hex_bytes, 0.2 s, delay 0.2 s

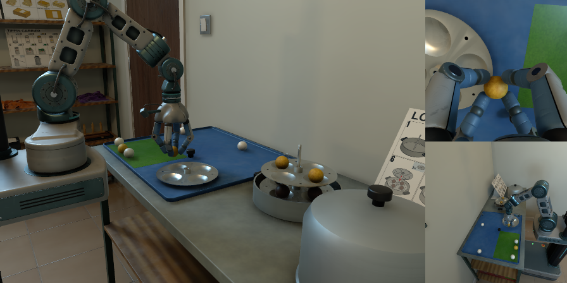R -129 358 1087, 0 100 0, 14 0 99, 31, tips 0 -25 157, 24 0 157, 0 25 157, -26 0 157. Base. Camera 1243, 0 29 96, 100 -1 0

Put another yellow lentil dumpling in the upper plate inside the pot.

6206BA72A7FC8017F1E59800800800800800800800800800800800800800800800
